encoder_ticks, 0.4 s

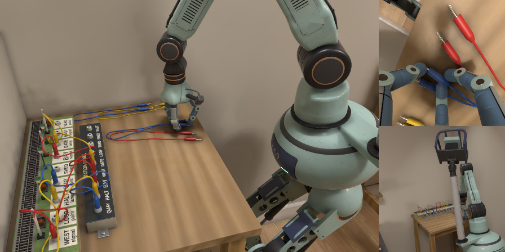R joints 21 17 124 5 32 -26, 322 -139 16, -7 0 -100, 100 2 -7, 25, tips 0 -34 146, 11 7 147, -13 7 147. Torso joints 193. Base. Camera 557 744 612, -24 -80 -55, -96 29 0
2286,2246,3464,2104,2413,1753,25,0,-34,146,11,7,147,-13,7,147,193,0,0,2048

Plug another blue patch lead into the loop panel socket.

2246,2340,3308,2000,2659,1873,24,0,-34,147,10,6,147,-12,7,147,193,0,0,2048
